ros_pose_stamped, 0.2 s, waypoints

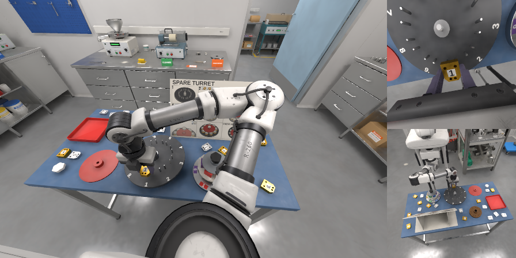R 454 223 94, 0 0 -100, 5 -100 0, 38. Base. Head 8 46. Camera 250 12 553, 69 10 -72, 14 -99 0
pose: {position: {x: 0.4535, y: 0.2234, z: 0.0936}, orientation: {x: -1.000, y: -0.025, z: 0.000, w: 0.001}}
gripper: {position: 0.0379}
base: {forward: 0.0000, left: 0.0000, turn_left: 0.000}
head: {pan: 0.143, tilt: 0.802}

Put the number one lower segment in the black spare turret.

pose: {position: {x: 0.4525, y: 0.2233, z: 0.0886}, orientation: {x: -1.000, y: -0.026, z: 0.000, w: 0.000}}
gripper: {position: 0.0280}
base: {forward: -0.0002, left: 0.0002, turn_left: 0.000}
